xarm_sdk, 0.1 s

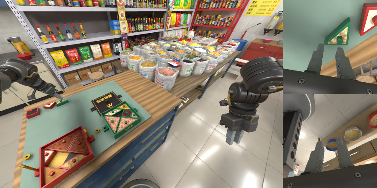R 301 -378 170, -40 -8 -91, 18 -98 0, 24. L 642 611 92, 26 -11 -96, 37 93 -1, 24. Base. Camera 135 1 572, 75 0 -66, 0 -100 0
right.set_servo_cartesian([301.1, -378.1, 170.0, 179.9, 24.1, 10.5])
right.set_gripper_position(188)
left.set_servo_cartesian([642.0, 611.5, 92.1, -179.3, 16.5, 158.7])
left.set_gripper_position(187)
base.move(0.0, 0.0, 0.0)

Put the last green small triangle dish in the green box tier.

right.set_servo_cartesian([300.9, -378.4, 170.1, 179.9, 24.1, 10.5])
left.set_servo_cartesian([646.8, 626.9, 89.3, -180.2, 16.1, 159.0])
base.move(0.1, 0.0, 0.0)
